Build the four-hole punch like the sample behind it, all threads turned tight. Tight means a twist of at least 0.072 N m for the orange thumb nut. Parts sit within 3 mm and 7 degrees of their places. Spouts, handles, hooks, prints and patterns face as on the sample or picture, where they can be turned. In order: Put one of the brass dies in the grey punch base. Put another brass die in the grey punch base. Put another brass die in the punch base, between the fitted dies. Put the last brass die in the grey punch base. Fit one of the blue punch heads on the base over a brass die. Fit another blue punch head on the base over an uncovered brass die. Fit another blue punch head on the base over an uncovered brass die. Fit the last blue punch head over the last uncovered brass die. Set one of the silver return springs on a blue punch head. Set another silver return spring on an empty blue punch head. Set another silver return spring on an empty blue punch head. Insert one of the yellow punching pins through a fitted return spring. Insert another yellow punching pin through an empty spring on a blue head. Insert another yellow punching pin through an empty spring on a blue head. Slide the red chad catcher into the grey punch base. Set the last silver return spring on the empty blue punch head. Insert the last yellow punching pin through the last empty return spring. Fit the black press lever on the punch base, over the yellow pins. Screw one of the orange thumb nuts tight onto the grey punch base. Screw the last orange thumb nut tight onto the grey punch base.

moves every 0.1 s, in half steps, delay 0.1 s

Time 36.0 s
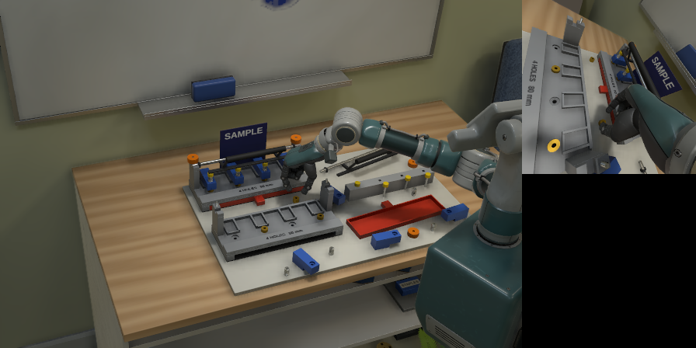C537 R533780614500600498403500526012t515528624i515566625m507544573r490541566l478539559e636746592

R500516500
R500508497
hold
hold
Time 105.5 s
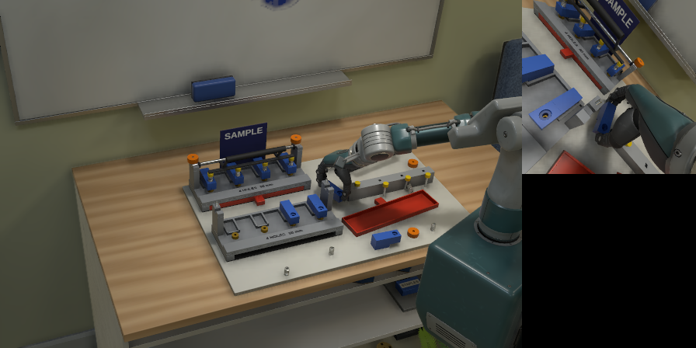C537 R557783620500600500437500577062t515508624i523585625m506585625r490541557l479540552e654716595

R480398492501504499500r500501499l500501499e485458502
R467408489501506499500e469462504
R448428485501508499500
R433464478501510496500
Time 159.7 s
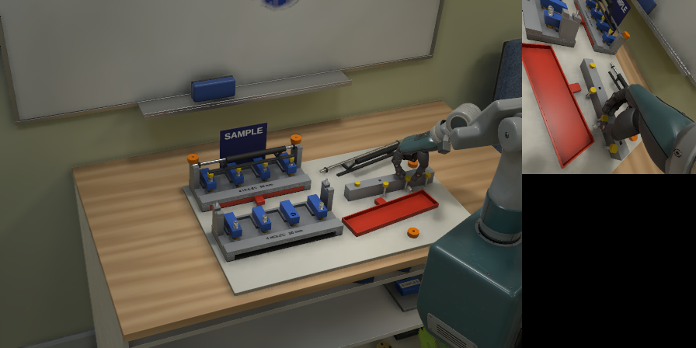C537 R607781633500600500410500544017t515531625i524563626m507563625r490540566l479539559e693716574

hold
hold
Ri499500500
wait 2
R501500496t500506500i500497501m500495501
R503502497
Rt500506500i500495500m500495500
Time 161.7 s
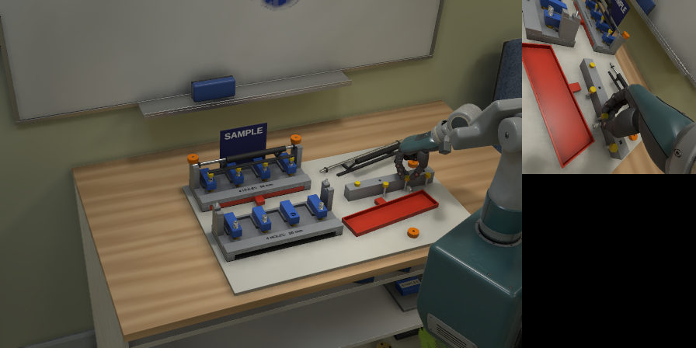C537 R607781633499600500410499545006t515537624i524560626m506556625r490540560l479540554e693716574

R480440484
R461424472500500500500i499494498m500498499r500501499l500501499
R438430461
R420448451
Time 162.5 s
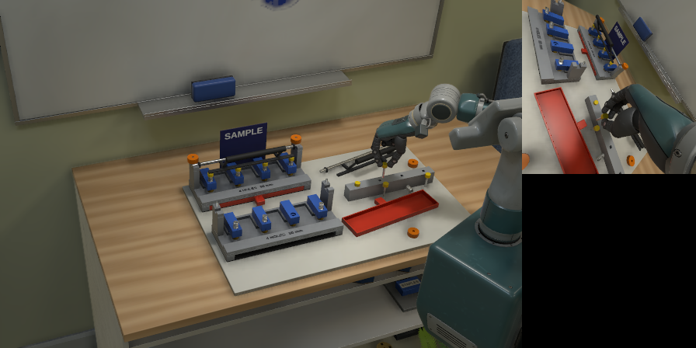C537 R586762619500600500410500545006t514537624i524560626m506556625r490542558l478541552e685712581

R410476441
R410478441
R410478441
R410482441
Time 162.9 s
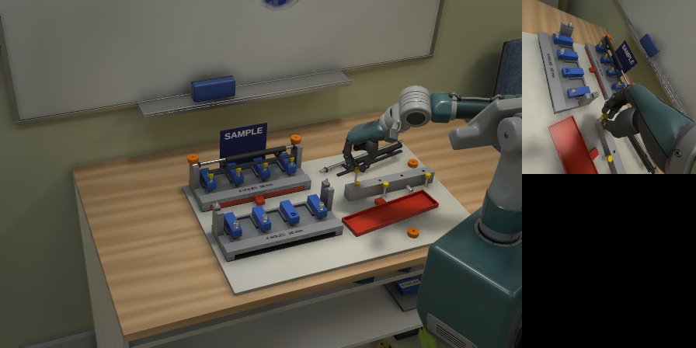C537 R567757607500600500411500545006t514537624i524560626m506556625r490542557l478541552e671706589

R419496446
R433510454e433484517
R461520472
R484524488
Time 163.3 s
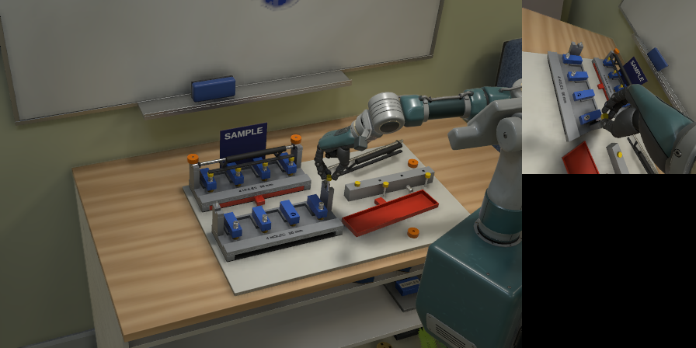C537 R549757596500600500410500545006t514537624i524560626m506556625r490542557l478541552e654701594

R498518496
R501508499
hold
R500500497
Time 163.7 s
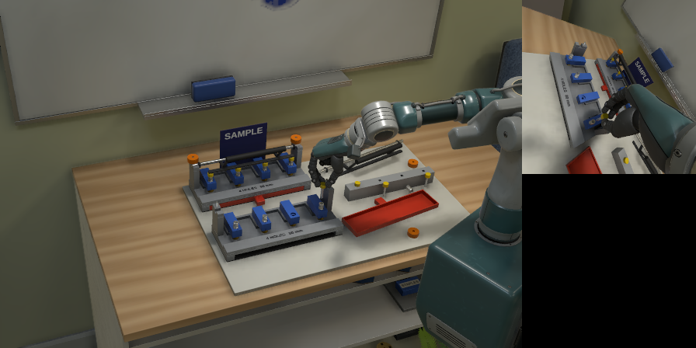C537 R548760595500600500410500545006t514537624i524560626m506556625r490542557l478541552e651702594

hold
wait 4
R503514497499500501500
R504530498496500502500
R504540498496500502500
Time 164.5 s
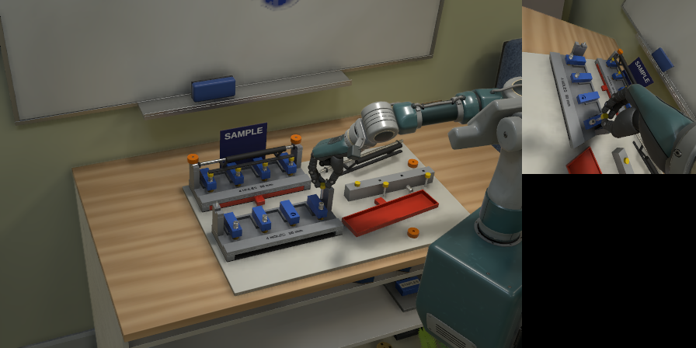C537 R547760595500600500410500545006t514537624i524560626m506556625r490542557l478541552e652703595

R501542499
R500540497
R500532497500500500500
R500518497
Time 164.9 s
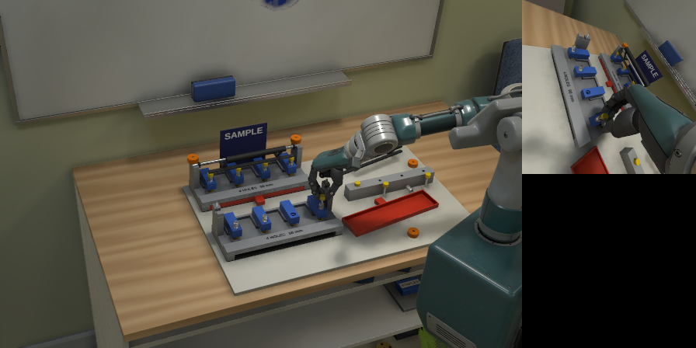C537 R548770595499600497410500545006t514537624i524560626m506556625r490542557l478541552e652707595

hold
hold
Rt502507498i498494498m500499500
hold
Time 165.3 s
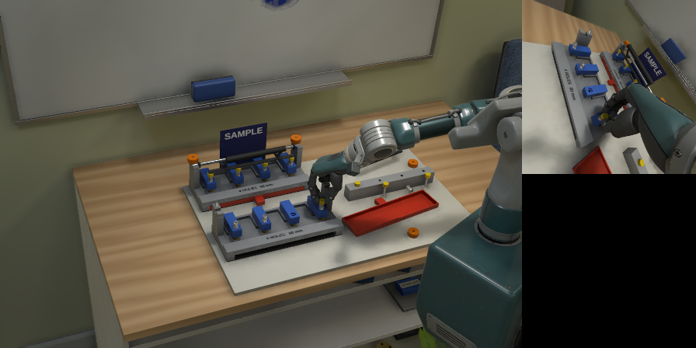C537 R548773595499600497410500545006t514537624i524560626m506556625r490542557l478541552e652708595

hold
hold
hold
R500502497
hold
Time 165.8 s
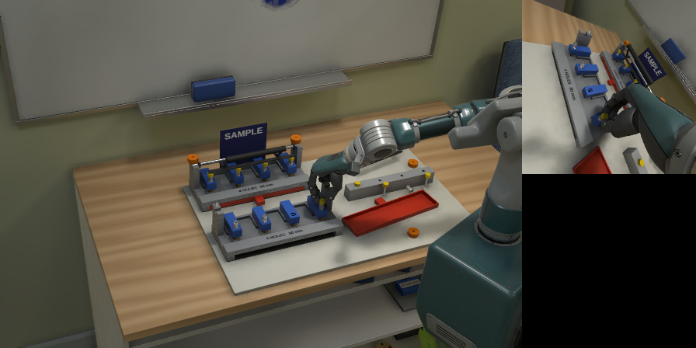C537 R548772595499600497410500545006t515537624i523560626m506556625r490542557l478541552e652708595

hold
hold
hold
R501500499t501503499i500497499
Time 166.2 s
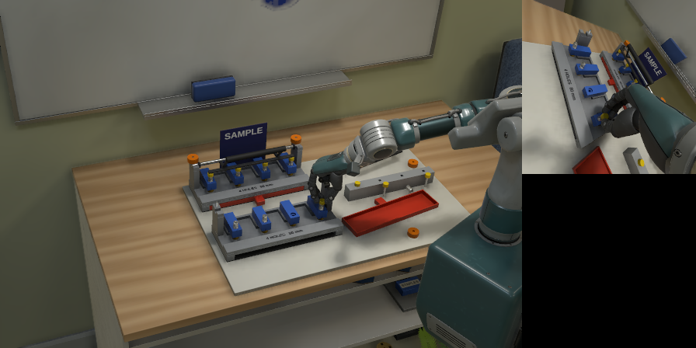C537 R548773595499600497411500545006t515537624i523560626m506556625r490542557l478541552e652708595

R501498499t500499500i500499500m500499500
Ri500501500m500501500
Rt500499500i499502500m500502500
Rt500498500i500503500m500504500
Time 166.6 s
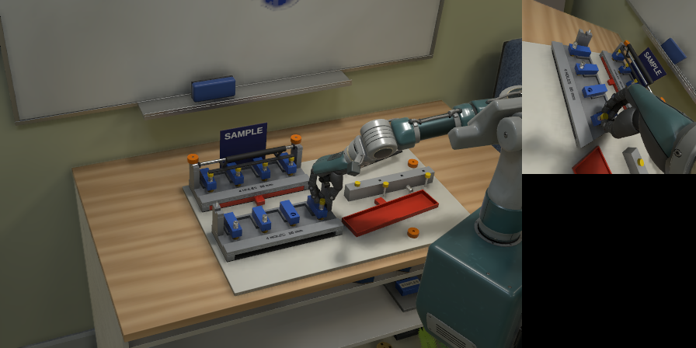C537 R548773595499600497410500545007t515536624i524560626m506556625r490542557l478541552e652708595

R500496497t500497500i500503500m500504500
R500484497t500497500i500503500m500504500
R501468499i500500499m500504500r500498503l500499502e506484497
R516456506500492500500t501498500i500499500r501497504l501497503e524480492
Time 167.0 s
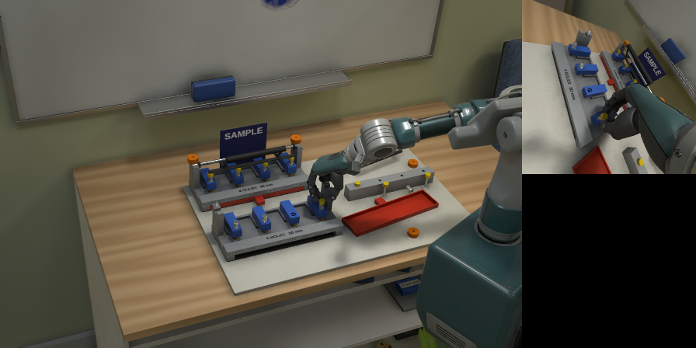C537 R548771595499600497411500545015t514533624i524564626m506560625r490542557l478541552e652708595

R536450517500484500500r500499506l501498504
R564464534500474500500i500499500
R582486546501464499500r500501503l500500502
R591504552501460499500r500500502l500500502
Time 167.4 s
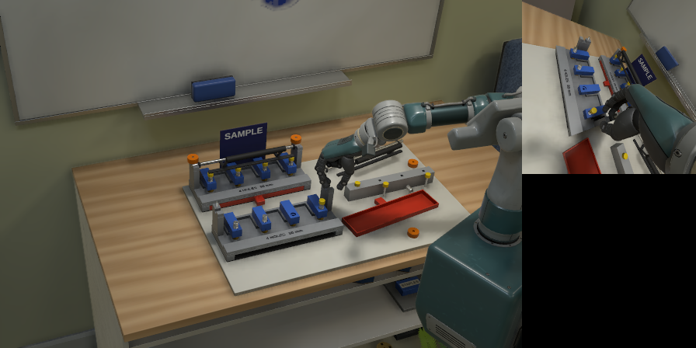C537 R556763599499600497406500534017t515531624i524563626m506563625r490540563l479539556e661705592

R592514550501458501500r500500502
R592516550501458501500l500500502
R592516550501458499500r500500501
R591514552501458499500
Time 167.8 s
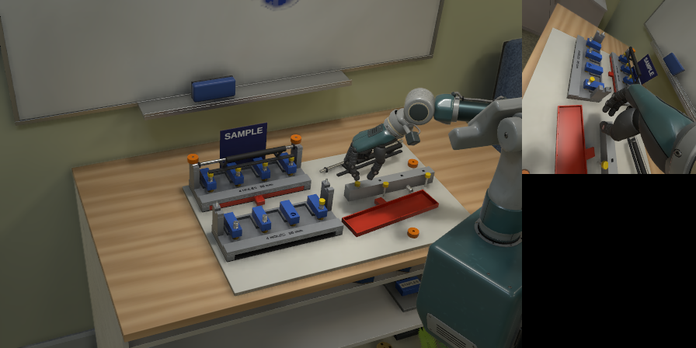C537 R575765611499600498400499506017t515531624i524563625m506563625r490540565l478539558e677711586

R591516552503456500500
R592516550503456500500
R591516549501458499500e501500499
R592514550501460499500e492498503
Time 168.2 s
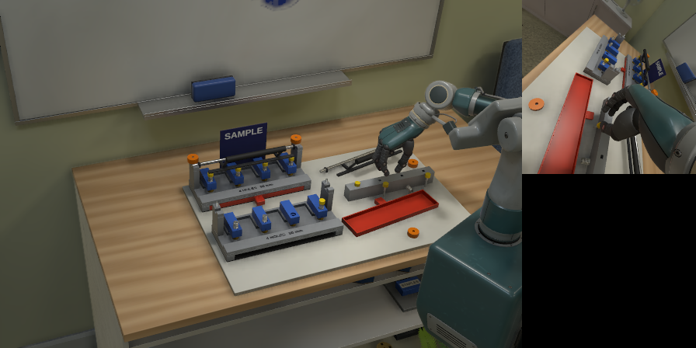C537 R593768621500600499402500479017t515531624i524563625m506563625r490540566l478539559e682714583

R590516550501460501500e483498509
R585520546501460501500
R574522541501464499500
R548522525501478499500
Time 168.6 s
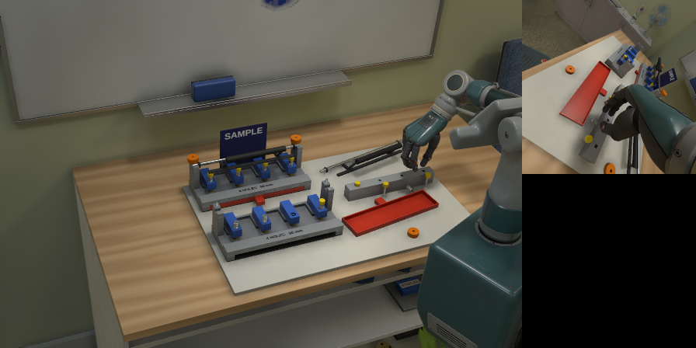C537 R614772634499600499414499448017t515531624i524563625m506563625r490540566l478539559e680714584

R523520510501490499500
R508512500501496499500
R501506499501498499500
hold
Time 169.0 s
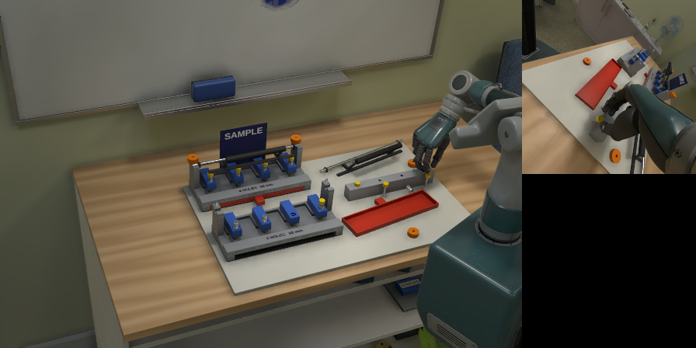C537 R621776638499600499420499440017t515531624i524563625m506563625r490540566l478539559e677715586

hold
hold
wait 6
R501506496
R503514494
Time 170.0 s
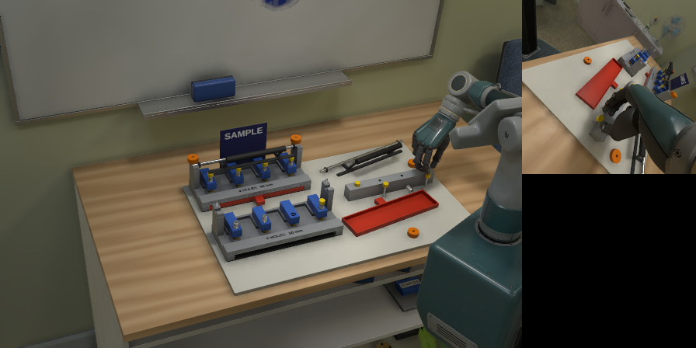C537 R621777638500600500421500439017t515531624i524563625m506563625r490540566l478539559e677715586

R503520494
R501518496
hold
R500502497
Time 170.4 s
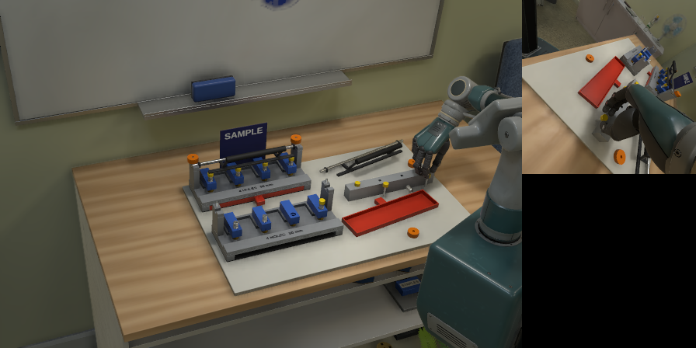C537 R621781637500600500421500439017t515531624i524563625m506563625r490540566l478539559e677716586

hold
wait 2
Rt500504500i500495500m500495500
R498498496
R498496496t500505500i500495500m500495500
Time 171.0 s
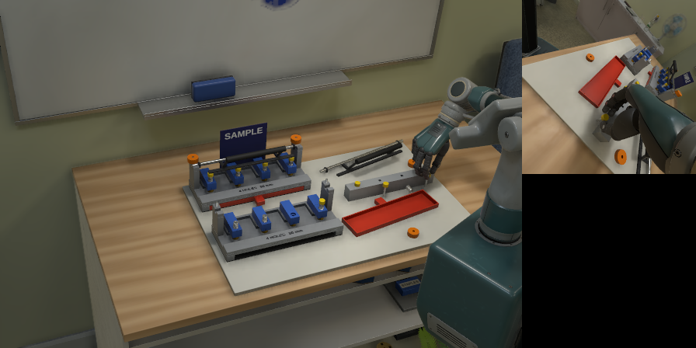C537 R622781637500600500421500439013t515532624i524560625m506561625r490540566l478539559e676716586

Rt500504500i500495500m500495500
Rt500499500i500498500m500494500
Rt500501499m500498499
Rt500507498i499498499m500498498r500500499l501500499
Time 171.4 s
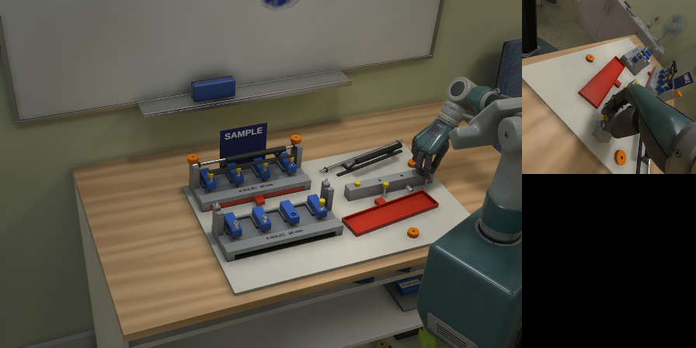C537 R621781637500600500421500439009t515533625i524557626m506557627r490540566l478539559e677716586

Rt501510498i499497499m500498498r500500497l501501497
Rt501508498
Rt500505499r500500497
R500500497t500504499r500500497l500500498
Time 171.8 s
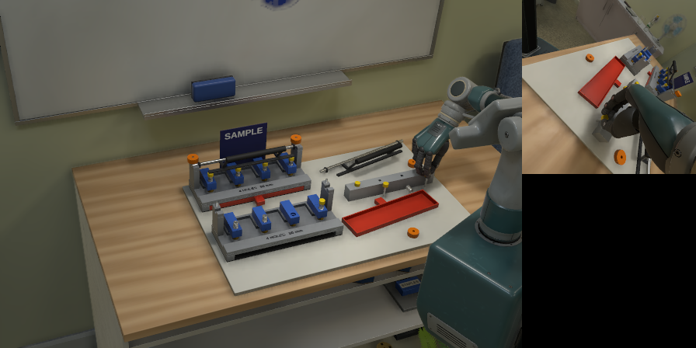C537 R621781637500600500421500439006t515536624i524557626m506558626r490540563l479540557e677716586

hold
Rr500501498l500501498
hold
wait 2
R498484496t501506498r500501499
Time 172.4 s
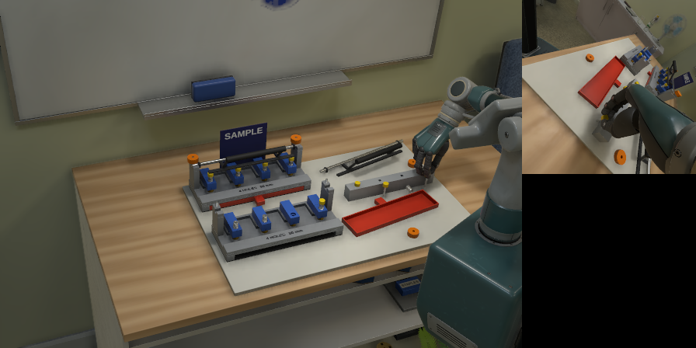C537 R621781637500600500421500439007t515536624i523557626m506558626r490541560l478541554e676716586

R494466492m500497499l500500499
R474448478i500497499m500497499r500501498
R452442464t500503499
R430450449t499497502i501500501m500499501r500498507l501498506
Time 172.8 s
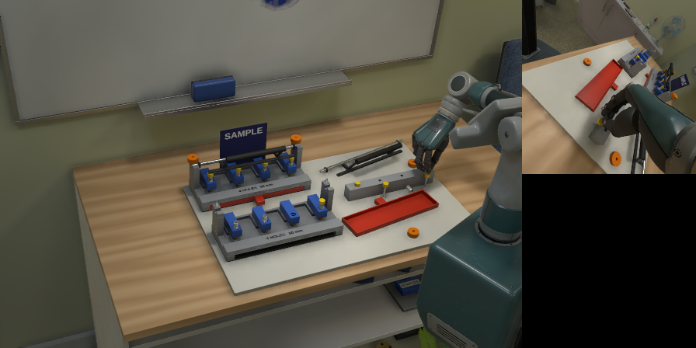C537 R619775636500600500421500439000t516541623i523554625m506555625r490542559l478541553e678715585

R419466441t499499502i500497501m500497501e493488502
R411476437t499500502m500496501e489490506
R411480437500500500500t500504500m500497500l500500502e479490511
R411484437t500505499i500497499m500498499
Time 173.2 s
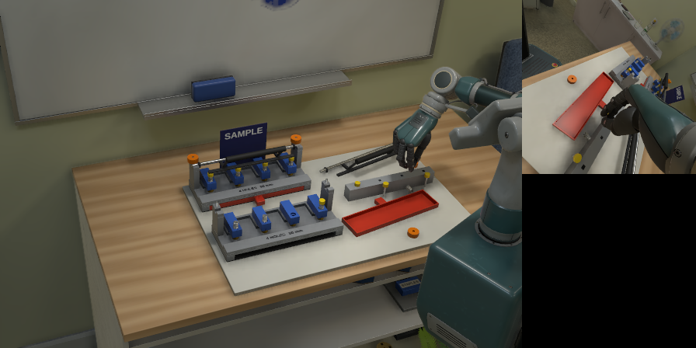C537 R603767624500600500421500439000t515540625i524552626m506552626r490540566l479539559e677712586

R437486456t501508497i499496498m500496498r500500497l500501498
R474494481t500504499i500497499m500497499l501500497
Rt500504499r500500497
Rr500501498l500500498
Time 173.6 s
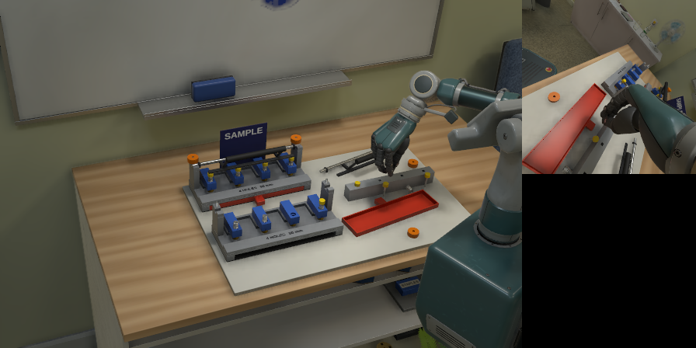C537 R590765616501600500421501439000t515542624i524550625m507550625r490540564l479539558e673711588

Rt500504499i499498499m499498499l500501499
Ri499499499m499499499
hold
Rm500498499
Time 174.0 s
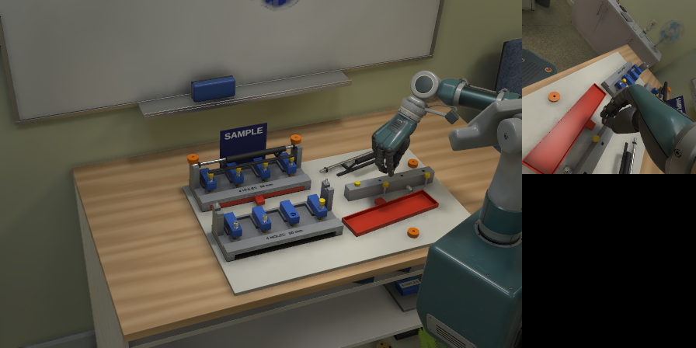C537 R590765616500600500421500439000t515541625i524550625m506550626r490541562l479540556e673711588

Rt501504499i499497500
R500492497
R500478497i499497499r500500499l500500499
R500454497t500503499i500498499m500498499r499500500l500499500
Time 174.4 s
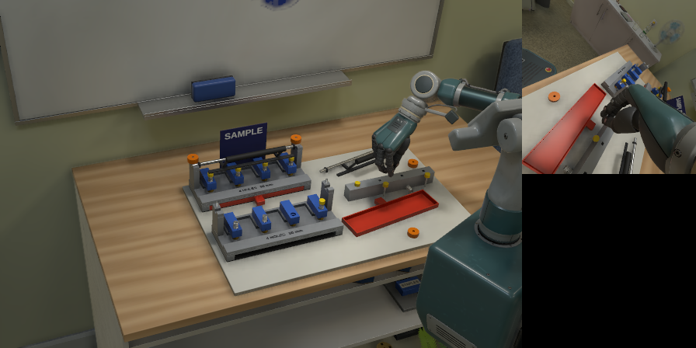C537 R590764616500600500421500439000t515542625i524551626m506551626r490541562l479540556e673711588

R498430496l500500501
R498424496r500500501l500500501
R500442497
R500466497
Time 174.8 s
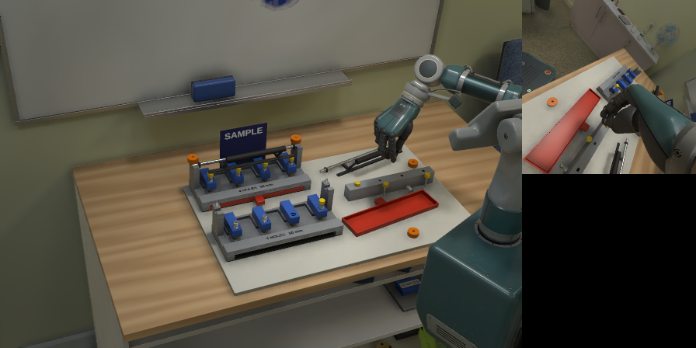C537 R590752616500600500421500439000t515541625i524550625m506550625r490541562l479540556e673709588

R500484497
R500492497
hold
hold
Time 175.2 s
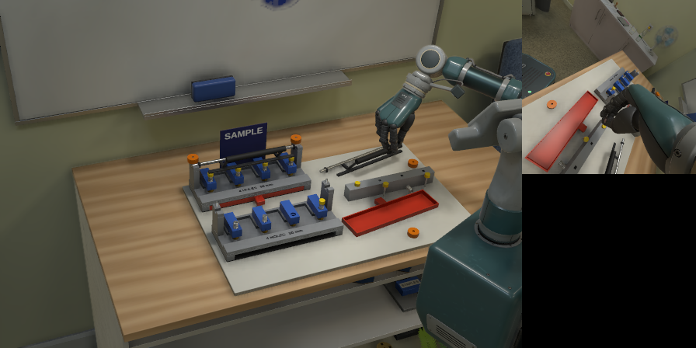C537 R590747616500600500421500439000t515541625i524550625m507550625r490541562l478540556e673708588

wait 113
R510506504
R522516512t500501499i499501500m500501499
R541532527t500495500i501507501m500507500r500500502l500500501
R557546536t500490500i500510500m500511500l501499503
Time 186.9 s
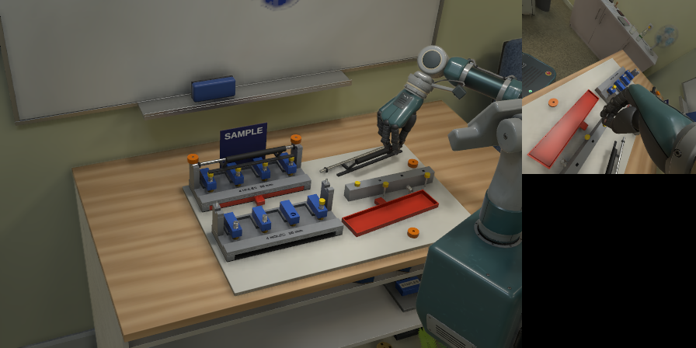C537 R592749617500600500421500439000t515541625i524551625m507551625r490541562l478540556e674709587

R567552543t500490500i500510500m500510500e517508491
R570554546r500500502l500500502
R568554547l500500501
R568558544r500499501
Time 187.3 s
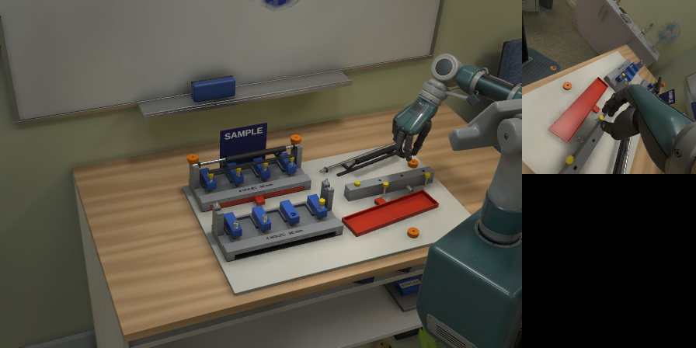C537 R605760627500600500421500439015t515532624i524561626m507562625r490541565l479539559e677711586

R564558540i500501500
R555554535
R536542523
R517528511
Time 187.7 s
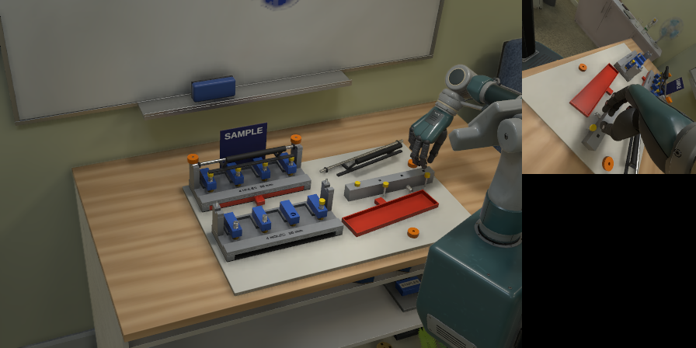C537 R619772636500600500421500439017t515531624i524563626m507562625r490540566l479539560e677714586

R504514501
R500506497
hold
hold
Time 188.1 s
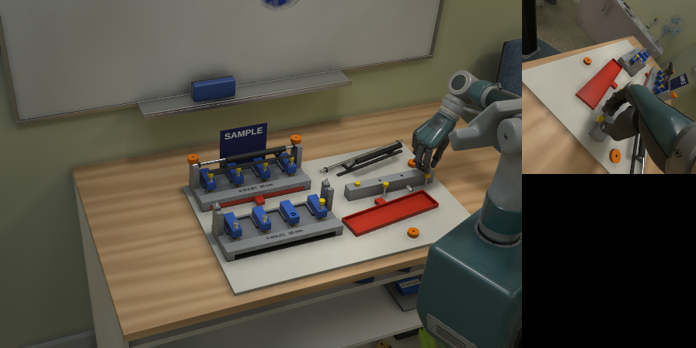C537 R621777638500600500421500439017t515531624i524563626m507562625r490540566l479539560e677715586

R500498497
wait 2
R500508497
R501520496
R501524496
R500520497
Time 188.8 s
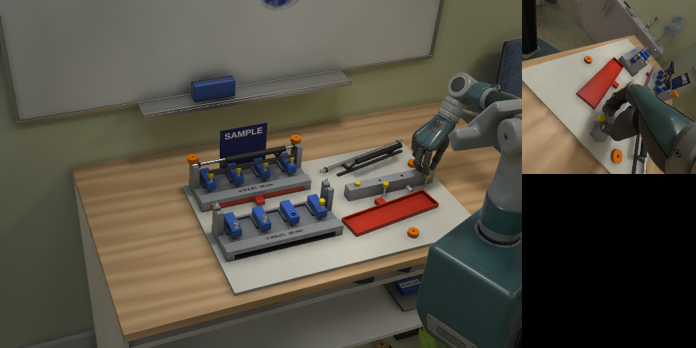C537 R621779638500600500421500439017t515531624i524563626m507562625r490540566l479539560e676716586

R500510497
R500504497
hold
Rm500501501
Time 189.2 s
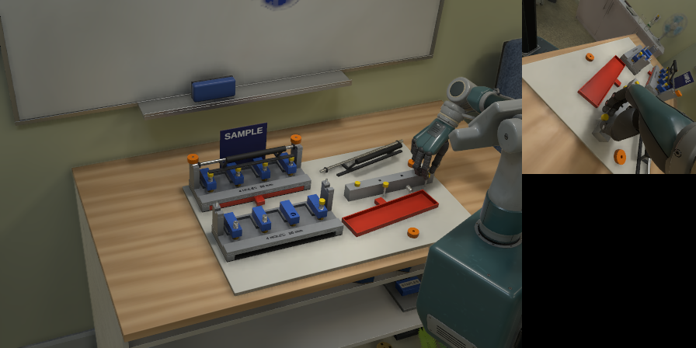C537 R621781638500600500421500439017t515531624i524563626m507562625r490540566l479539560e676716586

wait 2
R500502497t500504500i500494499m500496500
R500500497
Rt500505500i500495500m500495500
Rt500505500i500496500m500496500
Rt500501500i500496500m500495500
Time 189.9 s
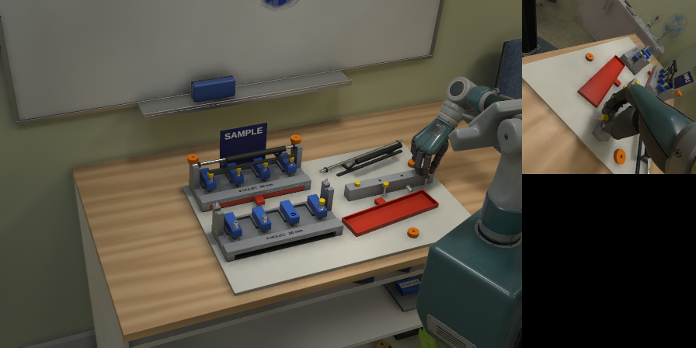C537 R621781638500600500421500439010t515533625i524558625m507558625r490540566l479539560e676716586

Rt500502499i500499500m500499500
Rt500507498i499499499m500499499r500500499l500500499
Rt500510497i499498499m499499499r500500497l501500497
hold
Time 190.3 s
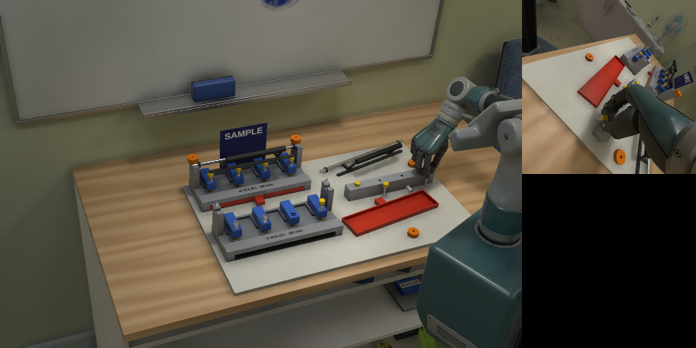C537 R621781638500600500421500439008t515533625i524556625m507557625r490540566l479539560e676716586

Ri499496499m500497499r500500497l501500497
Rr500500497l500500497
hold
Rt501507498r500500497l500500498
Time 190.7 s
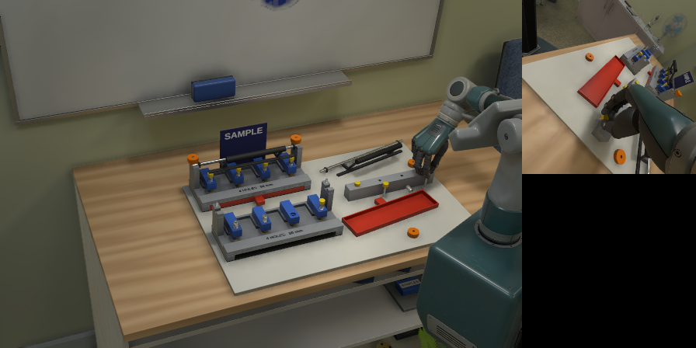C537 R621781638500600500421500439006t515535624i524556625m506557625r491540562l479539556e676716586

R501498496
R501494496r499501498l500501498
R501490496
R501488493
